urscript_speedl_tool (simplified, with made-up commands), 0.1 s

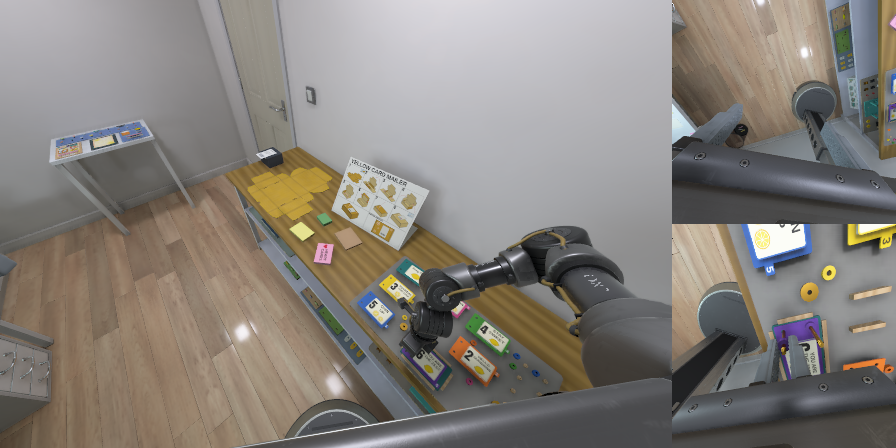R 230 750 210, 0 100 0, 76 0 65, 15. L -501 248 158, 0 100 0, 99 0 12, 110. Base. Head -7 46. Camera 818, 0 72 70, 100 0 0

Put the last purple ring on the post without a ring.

right: speedl(in_tool([-0.001, 0.002, 0.023, 0.00, 0.00, 0.00]), a=5)
right: rq_move(228)
left: speedl(in_tool([0.000, 0.000, 0.000, 0.00, 0.00, 0.00]), a=5)
left: rq_move(0)
set_base([0.000, 0.000, 0.00])
set_head([0.00, 0.00])
